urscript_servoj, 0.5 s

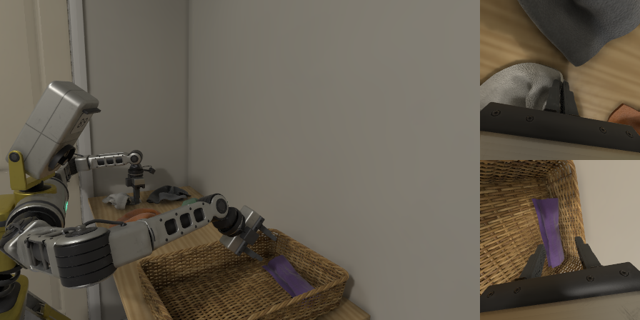R joints 127 65 -122 97 -99 45 -58, 590 -352 132, 76 8 -64, 64 6 77, 54. L joints 102 86 -95 101 92 -97 -156, 372 461 16, 0 1 -100, 15 -99 -1, 4. Torso joints 278. Base. Camera 181 -1028 532, 43 88 -21, 90 -43 4
servoj([2.2127, 1.1360, -2.1216, 1.6933, -1.7281, 0.7935, -1.0088]) # right
rq_move(131) # right
servoj([1.7862, 1.4967, -1.6624, 1.7649, 1.6037, -1.6896, -2.7224]) # left
rq_move(245) # left
set_torso([0.278])
set_base([0.000, 0.000, 0.0000])

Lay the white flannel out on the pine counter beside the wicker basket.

servoj([2.2075, 1.1382, -2.1265, 1.6960, -1.7351, 0.7844, -1.0041]) # right
servoj([1.7893, 1.4977, -1.6883, 1.7656, 1.5995, -1.6735, -2.7233]) # left
rq_move(255) # left
set_torso([0.296])
set_base([0.000, 0.000, 0.0001])
